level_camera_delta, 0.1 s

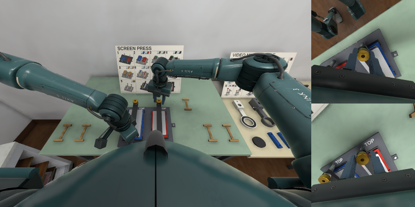R 20 435 383, 0 100 0, 94 0 -34, 36. L -115 435 174, 0 100 0, -71 0 71, 27. Base. Head 0 50. Camera 523, 0 77 64, 100 0 0

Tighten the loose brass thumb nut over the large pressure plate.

R500500500500445500500 L500499501500555500492 B500500500 E499500
